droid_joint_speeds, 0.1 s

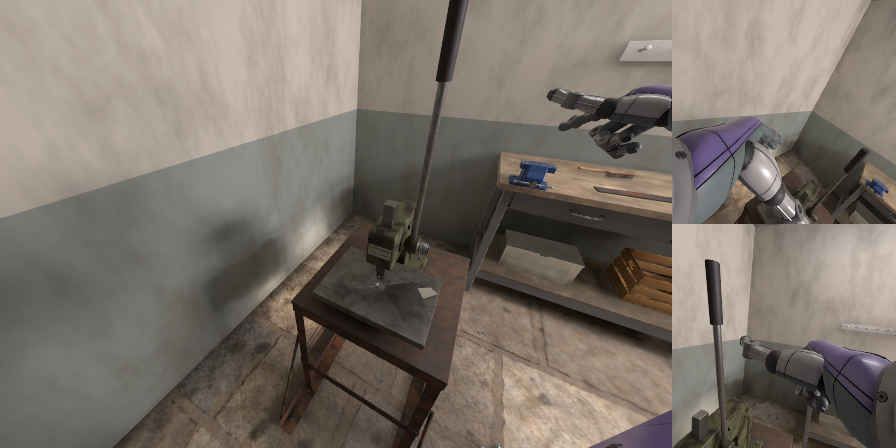R joints 24 57 50 134 54 -99 52, 356 -441 548, 64 13 -75, 64 -63 44, 2, tips 98 55 80, 21 106 124, 6 38 66, -9 30 66. L joints 142 37 -53 103 -87 95 -65, 317 28 808, 26 -78 -57, -95 -30 -2, 96, tips 15 12 123, 21 -106 124, 4 -106 125, -13 -107 122. Torso joints 527. Camera 105 -23 655, 80 -21 -56, -25 -97 0

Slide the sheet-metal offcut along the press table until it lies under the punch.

[-0.46, -0.56, -0.13, 0.02, -0.55, 0.52, -0.57, 0.99, 0.015, 0.012, -0.036, 0.000, 0.000, 0.000, 0.000, 0.000, 0.000, 0.005, 0.010, -0.014, 0.00, -0.01, 0.00, -0.01, -0.01, 0.00, -0.01, 0.00, 0.000, 0.000, 0.000, 0.000, 0.000, 0.000, 0.000, 0.000, 0.000, 0.000, 0.000, 0.000, -0.001]
